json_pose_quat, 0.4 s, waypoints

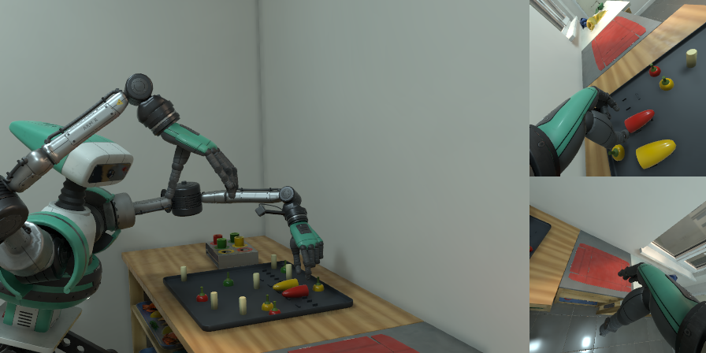R 458 -382 392, 0 0 -100, 100 0 0, 96, tips 15 -12 123, 21 106 124, 4 106 125, -13 107 122, -28 104 102. L 692 132 75, 1 0 -100, -35 94 -1, 26, tips 15 -18 124, 15 -76 125, 7 -43 74, -10 -40 66, -22 -40 59. Base. Camera 551 -1578 579, 3 99 -13, 100 -3 -3
{"right": {"position": [0.458, -0.382, 0.392], "rotation": [0.000, 0.707, 0.707, 0.000], "gripper": 0.096, "thumb": [0.015, -0.012, 0.123], "index": [0.021, 0.106, 0.124], "middle": [0.004, 0.106, 0.125], "ring": [-0.013, 0.107, 0.122], "little": [-0.028, 0.104, 0.102]}, "left": {"position": [0.692, 0.132, 0.075], "rotation": [0.004, -0.176, 0.984, -0.002], "gripper": 0.026, "thumb": [0.015, -0.018, 0.124], "index": [0.015, -0.076, 0.125], "middle": [0.007, -0.043, 0.074], "ring": [-0.010, -0.040, 0.066], "little": [-0.022, -0.040, 0.059]}, "base": [0.000, 0.000, 0.000]}

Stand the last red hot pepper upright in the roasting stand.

{"left": {"position": [0.692, 0.134, 0.042], "rotation": [0.003, -0.176, 0.984, 0.002], "gripper": 0.027, "thumb": [0.015, -0.020, 0.124], "index": [0.015, -0.075, 0.125], "ring": [-0.010, -0.040, 0.065], "little": [-0.021, -0.040, 0.059]}}
